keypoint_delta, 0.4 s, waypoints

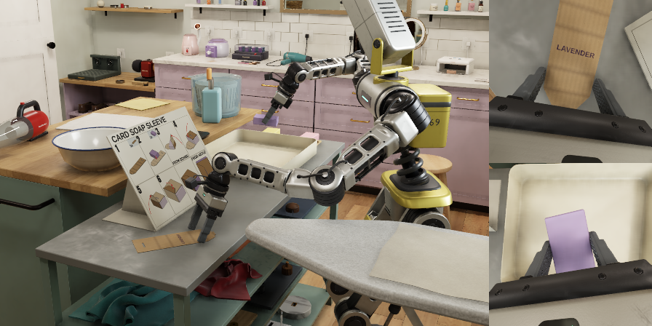R 85 528 2121, -53 85 9, 17 0 99, 59. L -131 687 1456, -38 91 -15, -37 0 93, 79. Base. Camera 702, 0 32 95, 100 0 0

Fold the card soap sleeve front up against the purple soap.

R500500500501499510498499490 L510499567507508471550508506 B500500500
